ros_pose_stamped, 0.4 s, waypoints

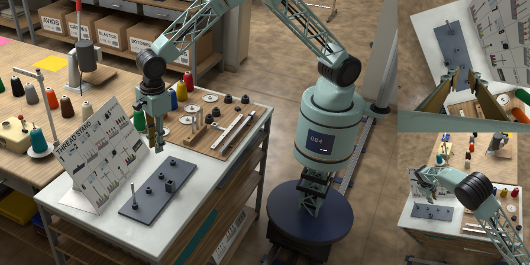R 760 -502 196, 2 -1 -100, -40 -92 0, 32. Camera 1784 256 1155, -71 -40 -58, -48 88 0
pose: {position: {x: 0.7605, y: -0.5024, z: 0.1965}, orientation: {x: 0.979, y: -0.204, z: 0.010, w: 0.001}}
gripper: {position: 0.0316}

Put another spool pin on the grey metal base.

pose: {position: {x: 0.6157, y: -0.5113, z: 0.2019}, orientation: {x: 0.985, y: -0.170, z: 0.001, w: -0.001}}
gripper: {position: 0.0323}
